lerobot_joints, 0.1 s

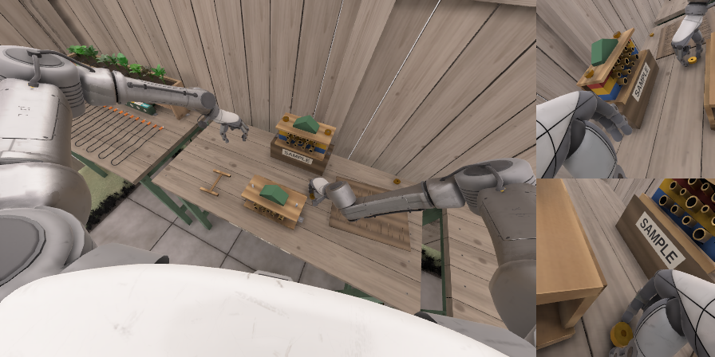R joints 62 42 -118 96 -5 -38 112, 564 -117 16, 0 0 -100, 91 41 0, 21, tips 14 25 134, 17 77 135, 7 47 80, -11 44 71. L joints 75 63 -96 91 116 -28 -36, 681 272 201, 0 0 -100, -48 88 -1, 59, tips 12 -13 134, 26 -88 135, 7 -88 135, -11 -44 72. Torso joints 904. Base. Camera 127 14 770, 54 11 -83, 19 -98 0
{"right_j1.pos": 61.9, "right_j2.pos": 41.9, "right_j3.pos": -117.7, "right_j4.pos": 95.8, "right_j5.pos": -4.7, "right_j6.pos": -38.5, "right_j7.pos": 111.6, "right_grip.pos": 20, "right_thumb_x.pos": 14.3, "right_thumb_y.pos": 24.6, "right_thumb_z.pos": 134.1, "right_index_x.pos": 16.6, "right_index_y.pos": 77.0, "right_index_z.pos": 135.4, "right_middle_x.pos": 7.0, "right_middle_y.pos": 47.0, "right_middle_z.pos": 80.4, "right_ring_x.pos": -10.8, "right_ring_y.pos": 43.6, "right_ring_z.pos": 71.0, "left_j1.pos": 75.0, "left_j2.pos": 62.6, "left_j3.pos": -95.9, "left_j4.pos": 91.2, "left_j5.pos": 115.7, "left_j6.pos": -27.6, "left_j7.pos": -36.4, "left_grip.pos": 57, "left_thumb_x.pos": 12.5, "left_thumb_y.pos": -13.3, "left_thumb_z.pos": 133.9, "left_index_x.pos": 26.1, "left_index_y.pos": -88.0, "left_index_z.pos": 135.4, "left_middle_x.pos": 7.0, "left_middle_y.pos": -88.3, "left_middle_z.pos": 135.1, "left_ring_x.pos": -10.8, "left_ring_y.pos": -43.6, "left_ring_z.pos": 71.5, "t1.pos": 904.1, "forward.pos": 0.0, "left.pos": 0.0, "turn_left.pos": 0.0}

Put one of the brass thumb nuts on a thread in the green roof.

{"right_j1.pos": 61.9, "right_j2.pos": 41.9, "right_j3.pos": -117.7, "right_j4.pos": 95.9, "right_j5.pos": -4.7, "right_j6.pos": -38.5, "right_j7.pos": 111.6, "right_grip.pos": 16, "right_thumb_x.pos": 15.3, "right_thumb_y.pos": 29.6, "right_thumb_z.pos": 134.1, "right_index_x.pos": 16.6, "right_index_y.pos": 72.0, "right_index_z.pos": 135.4, "right_middle_x.pos": 7.0, "right_middle_y.pos": 47.0, "right_middle_z.pos": 80.0, "right_ring_x.pos": -10.8, "right_ring_y.pos": 43.6, "right_ring_z.pos": 71.1, "left_j1.pos": 75.0, "left_j2.pos": 62.6, "left_j3.pos": -95.9, "left_j4.pos": 91.2, "left_j5.pos": 115.7, "left_j6.pos": -27.6, "left_j7.pos": -36.4, "left_grip.pos": 56, "left_thumb_x.pos": 12.2, "left_thumb_y.pos": -13.6, "left_thumb_z.pos": 133.8, "left_index_x.pos": 26.1, "left_index_y.pos": -88.2, "left_index_z.pos": 135.4, "left_middle_x.pos": 7.0, "left_middle_y.pos": -88.4, "left_middle_z.pos": 135.0, "left_ring_x.pos": -10.8, "left_ring_y.pos": -43.6, "left_ring_z.pos": 71.6, "t1.pos": 904.1, "forward.pos": 0.1, "left.pos": -0.1, "turn_left.pos": 0.0}
